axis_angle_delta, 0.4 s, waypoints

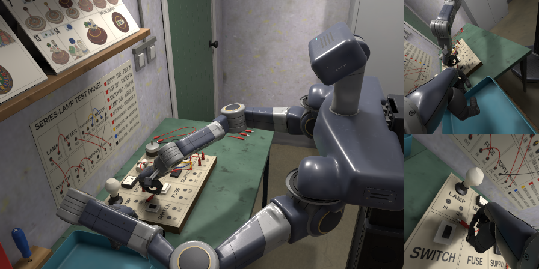R 629 -48 62, -3 -14 -99, 98 -22 0, 0, tips 17 38 106, 19 52 108, 6 44 74, -10 40 66, -22 39 60. L 554 260 162, 0 0 -100, 9 100 0, 15, tips 17 -26 106, 18 -67 108, 7 -44 74, -10 -40 66, -21 -39 60. Base. Camera 115 840 874, 29 -82 -50, -95 -30 -5

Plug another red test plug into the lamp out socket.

right position: 0.0 0.0 1.4; rotation: -0.11 0.12 0.99 0.5; thumb: 0.1 0.3 -0.1; index: 0.1 -0.3 -0.2; middle: 0.0 0.0 -0.2; ring: 0.0 0.0 -0.2; little: 0.0 0.0 -0.2
left gripper: 1.5; thumb: -0.1 0.0 0.0; index: 0.0 0.0 0.0; middle: 0.0 0.0 -0.1; ring: 0.0 0.0 -0.1; little: 0.0 0.0 0.0
base: 0.0 0.0 0.0
